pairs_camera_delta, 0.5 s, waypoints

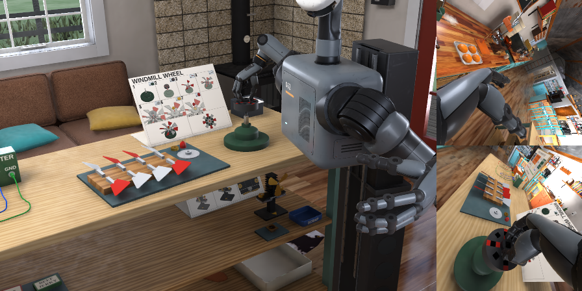R 115 -194 1986, 3 93 37, -98 11 -18, 23, tips 17 30 123, 26 70 124, 6 69 124, -14 43 56. L 234 62 791, -97 -5 22, 19 -67 72, 96, tips 17 13 122, 29 -106 124, 6 -107 125, -18 -107 121. Base. Camera 772, -3 -93 -38

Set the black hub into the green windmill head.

R: position x=+1 y=+28 z=+11 grip=-15 thumb thumb_x=+3 thumb_y=+23 thumb_z=-8 index index_x=-1 index_y=-10 index_z=-3 middle middle_x=+0 middle_y=-12 middle_z=-5 ring ring_x=+0 ring_y=+0 ring_z=+0 | L: position x=+0 y=+0 z=+0 | base forward=+0 left=+0 turn_left=+0.0
